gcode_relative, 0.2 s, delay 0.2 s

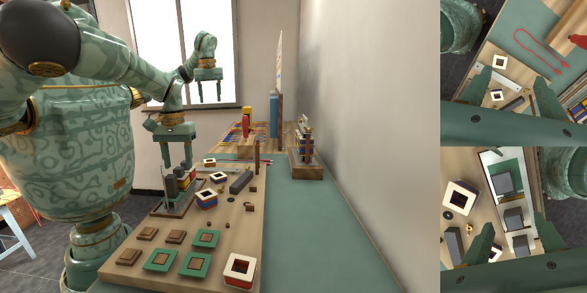R 402 -36 130, 0 0 -100, -100 1 0, 57. L 419 291 286, 1 0 -100, 93 37 0, 60. Base. Camera 665 -562 348, -24 93 -29, 97 23 -7

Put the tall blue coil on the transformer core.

T1 G91 G1 X31.0 Y-13.7 Z-7.6 A0.1 B0.0 C-15.1 S65.0
